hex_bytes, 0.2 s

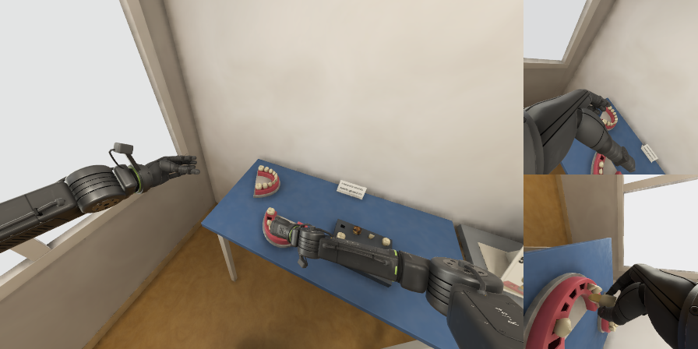R 72 621 385, 17 73 66, -97 0 26, 10, tips 13 23 105, 13 52 106, 5 38 53, -8 35 47, -18 35 43. L -180 309 380, 91 26 32, 39 -29 -87, 81, tips 13 10 103, 18 -89 104, 3 -89 105, -11 -90 102, -24 -88 86. Base. Camera 739, 0 67 74, 100 0 0

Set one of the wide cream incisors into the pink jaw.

8627F986E7FE7D87B3FFF800800800800800800800800800800800800800800800801804802800800800000800800800800800800800800800800800800800800800800800800
